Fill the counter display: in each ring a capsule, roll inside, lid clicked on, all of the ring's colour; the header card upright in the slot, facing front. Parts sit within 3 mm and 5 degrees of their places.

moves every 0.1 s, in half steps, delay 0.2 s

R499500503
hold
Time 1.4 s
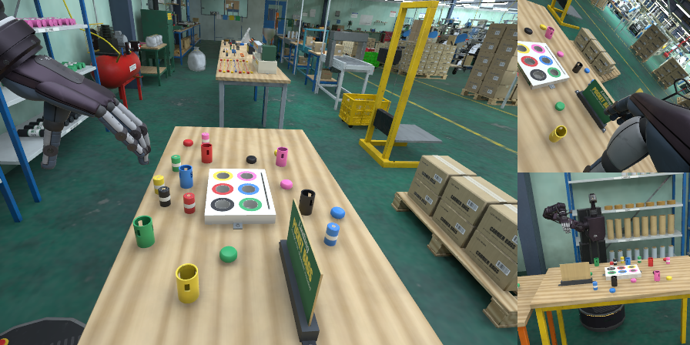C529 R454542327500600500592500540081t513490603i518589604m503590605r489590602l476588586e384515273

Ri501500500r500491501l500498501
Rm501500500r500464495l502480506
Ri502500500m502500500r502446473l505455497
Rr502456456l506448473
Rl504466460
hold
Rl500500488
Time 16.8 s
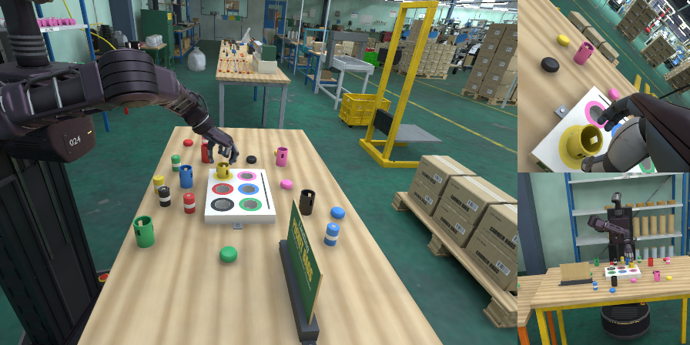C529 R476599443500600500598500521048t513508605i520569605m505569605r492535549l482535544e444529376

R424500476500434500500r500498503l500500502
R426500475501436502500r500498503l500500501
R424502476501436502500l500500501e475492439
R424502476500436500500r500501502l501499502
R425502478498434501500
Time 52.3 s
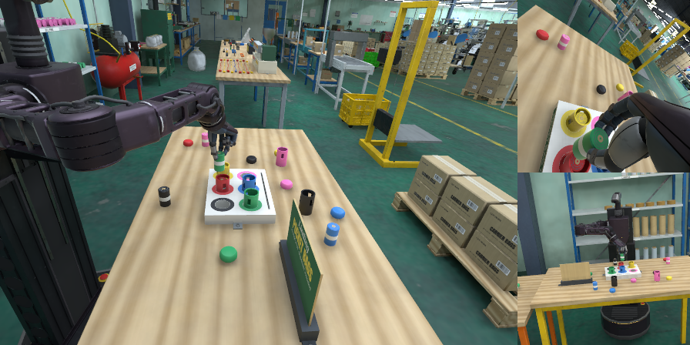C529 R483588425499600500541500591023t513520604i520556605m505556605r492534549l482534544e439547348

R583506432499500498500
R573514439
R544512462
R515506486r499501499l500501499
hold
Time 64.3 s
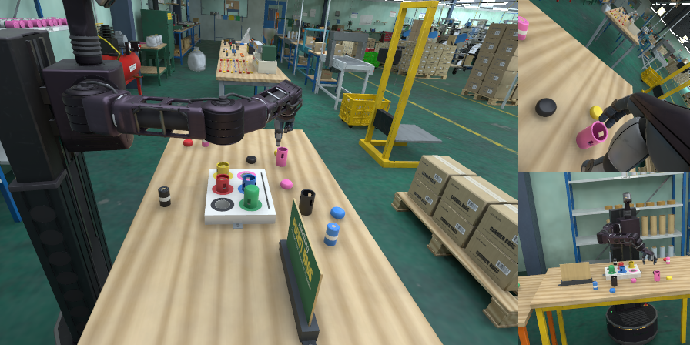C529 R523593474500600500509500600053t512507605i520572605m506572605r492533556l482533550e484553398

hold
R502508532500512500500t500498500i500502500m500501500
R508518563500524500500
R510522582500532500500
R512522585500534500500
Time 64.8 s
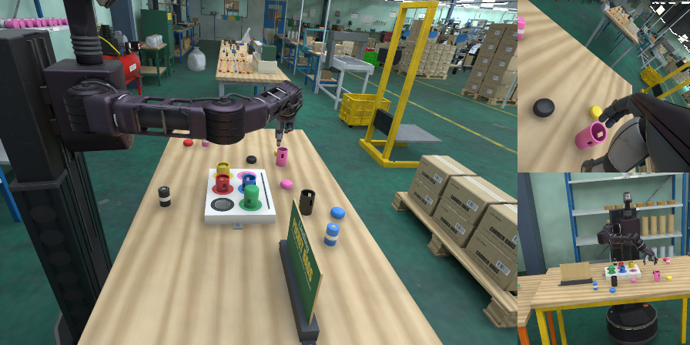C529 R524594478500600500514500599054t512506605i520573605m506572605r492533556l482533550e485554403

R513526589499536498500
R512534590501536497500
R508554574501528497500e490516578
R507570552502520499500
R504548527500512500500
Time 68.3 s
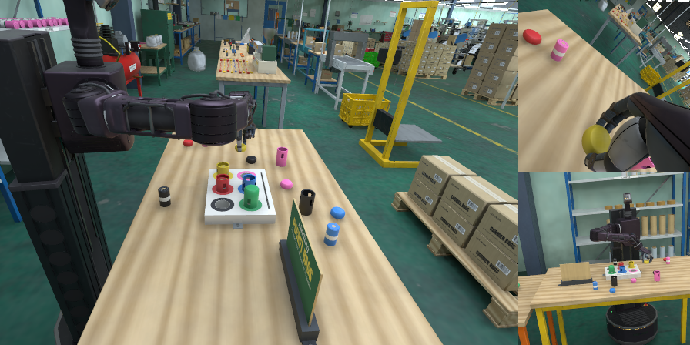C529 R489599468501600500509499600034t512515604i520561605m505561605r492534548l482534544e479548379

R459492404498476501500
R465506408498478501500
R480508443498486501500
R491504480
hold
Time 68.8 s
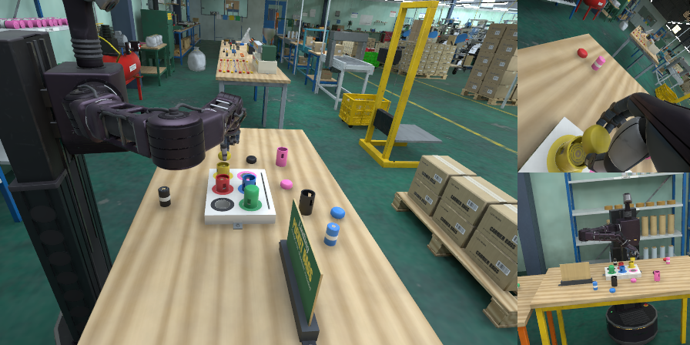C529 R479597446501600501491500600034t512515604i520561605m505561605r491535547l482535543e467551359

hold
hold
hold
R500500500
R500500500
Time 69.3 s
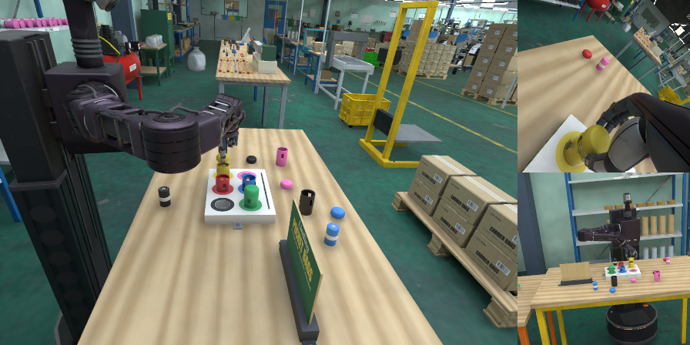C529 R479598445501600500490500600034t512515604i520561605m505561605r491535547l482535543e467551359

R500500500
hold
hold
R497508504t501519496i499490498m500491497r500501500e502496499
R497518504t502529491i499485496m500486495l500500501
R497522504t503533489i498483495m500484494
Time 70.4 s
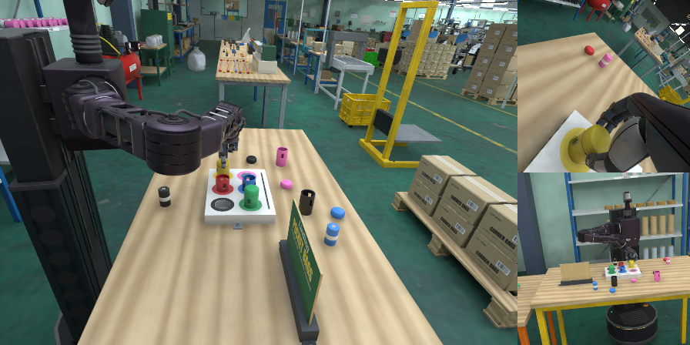C529 R479602446501600500490500600032t511516604i520560605m504560605r491536547l481535543e467552359

hold
R500522500
R500504500
R502488499
R500486500
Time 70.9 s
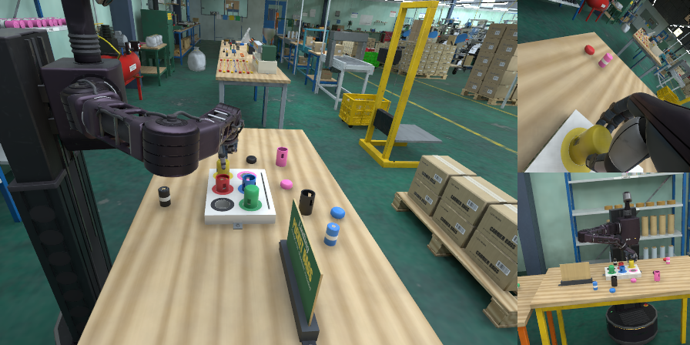C529 R479603446502600501490499600032t511515604i520559605m504559605r491536547l481535543e467552359

hold
hold
hold
hold
R499506503t503527492i499487496m501487495
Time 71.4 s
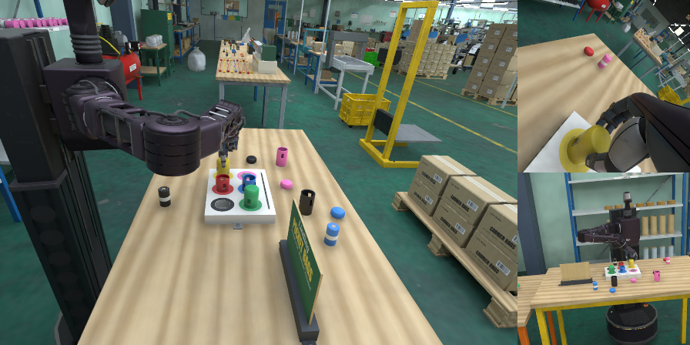C529 R479601445501600500490500600032t511515604i520560605m504560605r491536547l481535543e467552359

R499512503t501509499i500495499m500495499
R498510501t500499500i500501500m500501500
Rt500497500i499503500m499503500
Rt500496500i499505500m499505500
R499496503t501488500i499514500m500514500r500499504l501499503
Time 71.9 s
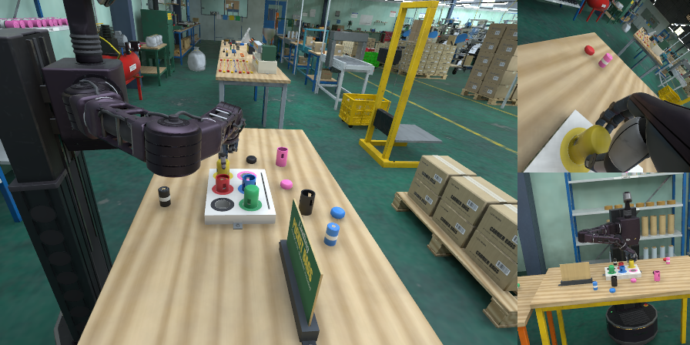C529 R479603445501600500490500600036t511513605i521561605m504561605r491536547l481535543e467552359

R499470503t501491500i500512500m501512500r500499503l500499503
R494446510501500502500t501495500i500507500m501508500r500498506l501498505
R475454541t501500500m501501500r500500503l500499502e518472525
R456478574r500500503e539472559
R445502590r500500502l500500501e548482577
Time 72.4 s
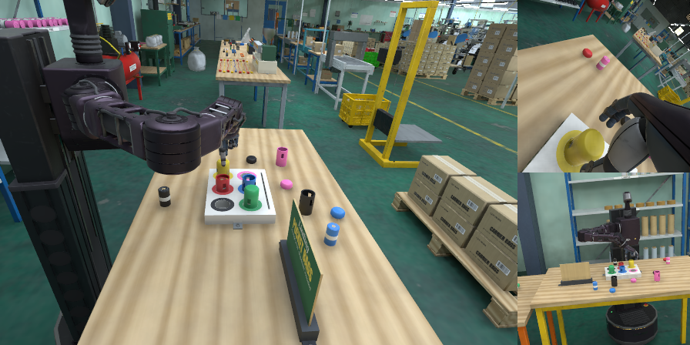C529 R478596447500600501491499600058t512504605i520574605m505574605r491534552l482533547e469549361

R444516593t500501500e548492588
R445520590r500500502e545496589
R443522589l501500501e540500598
R443522589r500500501l501500501
R444522591l500500501
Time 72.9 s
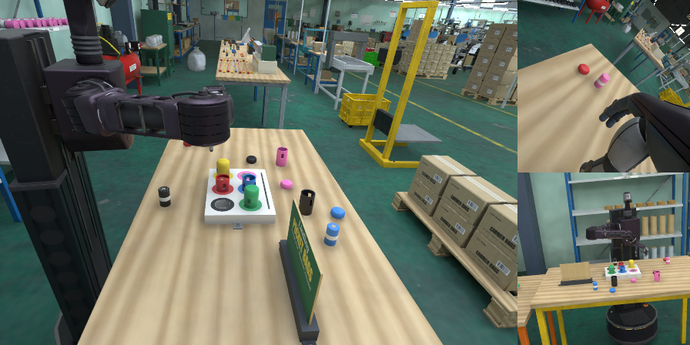C529 R465598470500600500490500600057t513505605i520574605m505573606r492534555l482533548e481546385

R445522590l500500501
R444522588l500500501
R444522588
R444522591
R445520590e482518611
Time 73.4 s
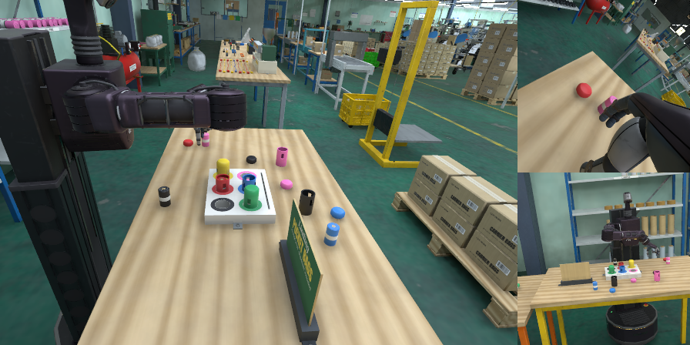C529 R450604493500600500490500600056t513505605i520574605m505573606r492534555l482533549e485551415

R446520587
R455520572
R466520554e477530559
R481512529e485526534
hold
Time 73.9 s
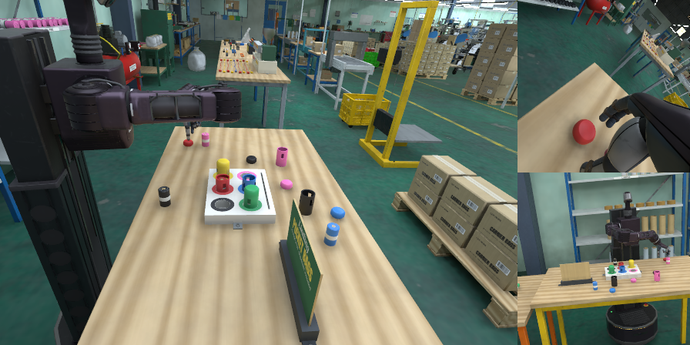C529 R437609515500600500490500600056t513505605i520574605m505573606r492534555l482533550e479557439

hold
R499500498
R498504501t500505500i500495500m500495500
R501520502e497532499
R501536502i500495500m500495500e495554498
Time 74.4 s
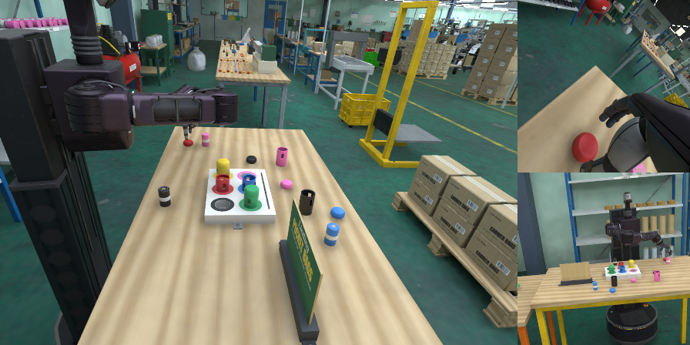C529 R436610517500600500490500600056t513505605i520574605m505573606r492534555l482533550e479559440

R501538502t500504500i500495500m500495500e494556496
R500530500t500504500i500495500m500495500e494544496
R500516500t500504500i500495500m500494500
R498506501t500504500i500495500m500494500
Rt500504500i500495500m500494500
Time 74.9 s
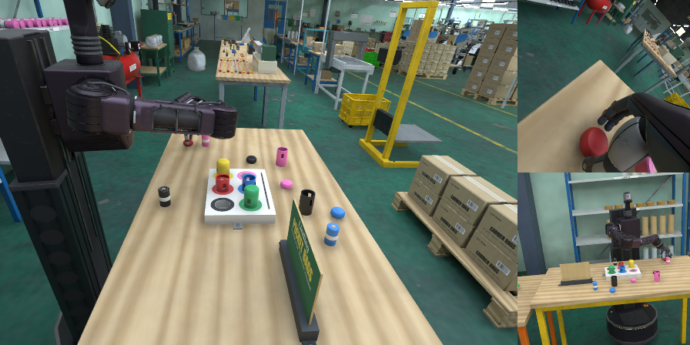C529 R436618517500600500490500600041t513512605i520565605m505565606r492534555l482533550e478570439

R497500499t500499500i500495500m500499500
Rt500503499i500499499m500498499
Rt501509498i500497499m500496498r500500499l501500499
Rt501516498i499495499m500493498r500500497l501500498
R499496498t501516498i499493499m500493498
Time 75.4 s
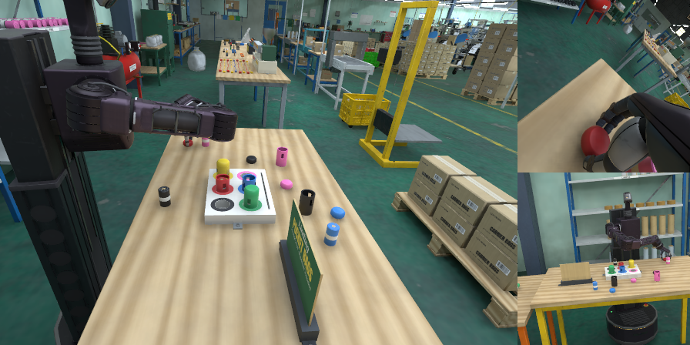C529 R436618517500600500490500600036t512512604i520561605m505561605r492534555l482533550e478570439

R506474488i499492499m500492498l500500498e506494488
R514454473t501515497m500491497r500500498l500500498e514480473
R525454446500502500500r500500498e522478448
R538462422500504500500r500500498l501501498e528476418
R543470409500506500500e526476401
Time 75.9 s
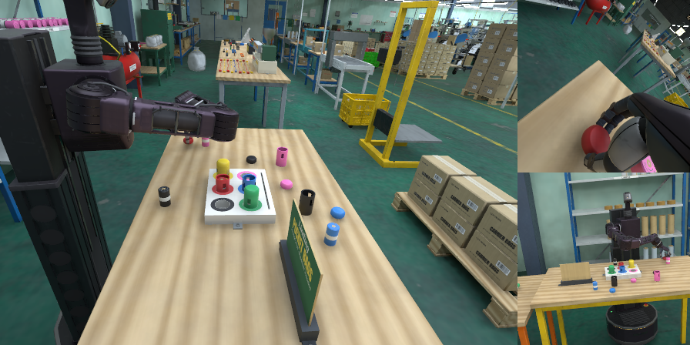C529 R438612513500600501491499600034t513514604i520561605m505560605r492534552l482533547e481567432

R544472406500506500500m500492498r500500498l500500498
R545474408497504499500
R546474410497504499500
R545472408498506501500r500501498l500501499
R543472409500506500500
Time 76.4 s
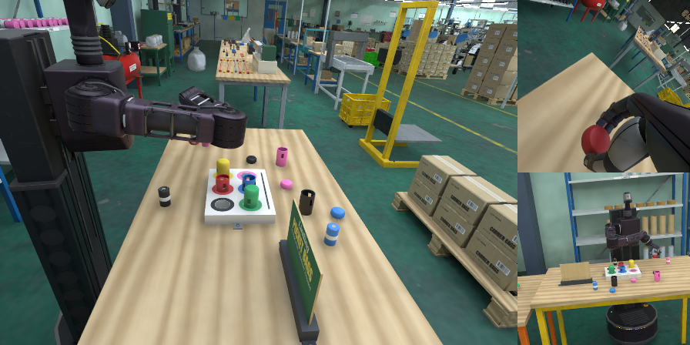C529 R450604489500600501495499600034t513514604i520561605m505560605r492534549l482533544e485561404

R543472409500504500500
R544474411498504501500
R546474410498506501500
R546474410
R547478407497504499500
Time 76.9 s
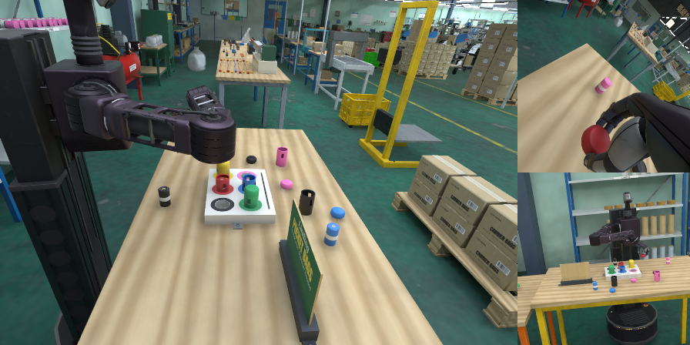C529 R462597465500600501500499600034t513514604i520561605m505560605r492535548l482534543e477556374

R548482404499506498500
R547490403500506500500
R549500402498506501500
R544518411498504501500e434500440
R538530422497504499500
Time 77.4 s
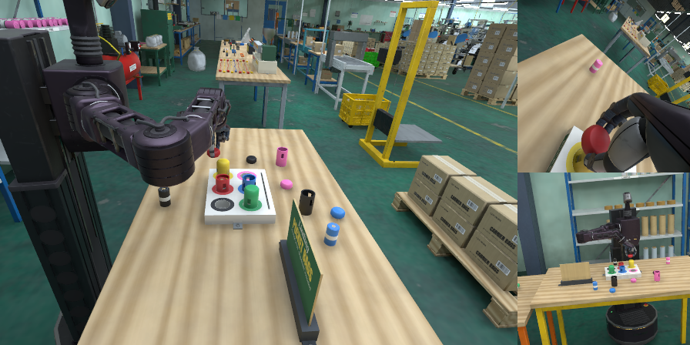C529 R475593439500600501505499600034t513514604i520561605m505560605r492535548l482534543e459555350

R522524454
hold
R501502502
R500500504500500500500
hold
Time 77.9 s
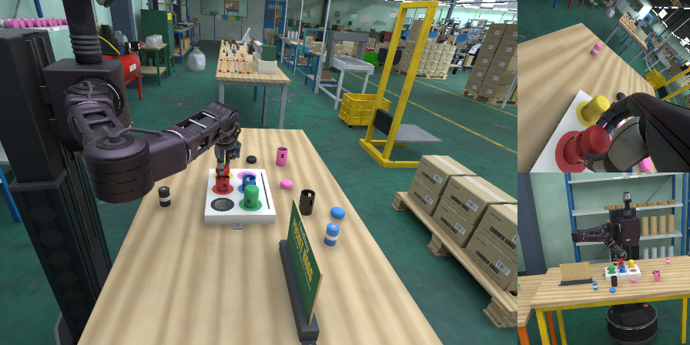C529 R481597426500600500507500600034t513514604i520561605m505560605r492535548l482534543e451555345

R498500501t501519496i499490498m500490497r500501499
R498508501t502530491i498485496m500485495r500501500
R497516504t503534489i498483495m499483494
R497520504t503535487i498482494m499482493r500501500
R499520503i498482495
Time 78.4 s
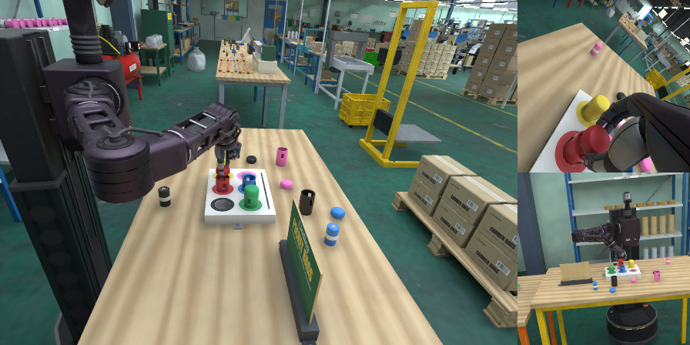C529 R481599426500600500507500600033t513515604i520560605m506560605r492536547l482534543e451556344

R498522501l500501499
R499524503
R499526503
R500530500
R500528500
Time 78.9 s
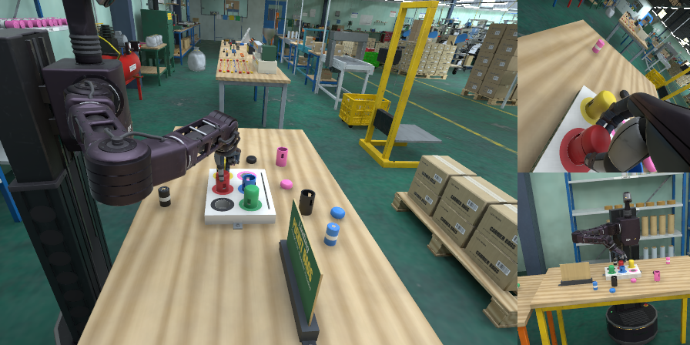C529 R481603426501600501508499600032t512515604i520559605m505559605r492536547l482535543e451557345

R500522500
R500504500
R500488500
R500486500
hold
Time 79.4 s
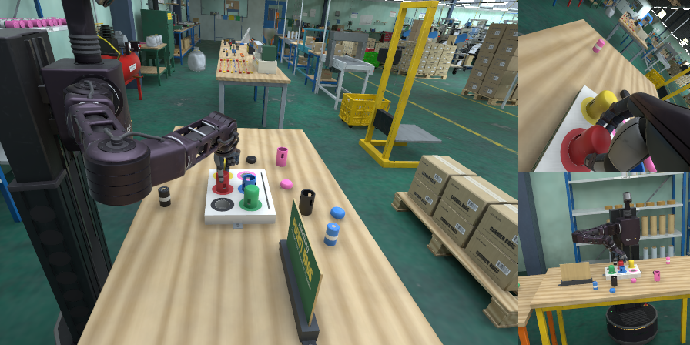C529 R481603426500600500507500600032t512514604i520559605m504559605r492536547l482535542e451557344

hold
hold
hold
R501506502t503527492i499487496m500487495
R499512503t501510499i500495499m500495499
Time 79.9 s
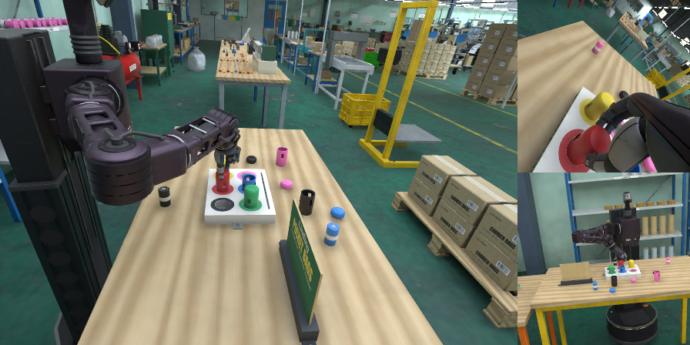C529 R481601426500600501507499600032t512515604i520560605m505559605r492536547l482535542e451557344

R499510503t500499500i500501500m500501500
Rt500497500i499503500m500503500
Rt500496499i499505500m500505500
R500496500t500494500i499509500m500510500r500498503l500499503
R504468498500502500500t500496500i500507500m500508500r500499503l501497503
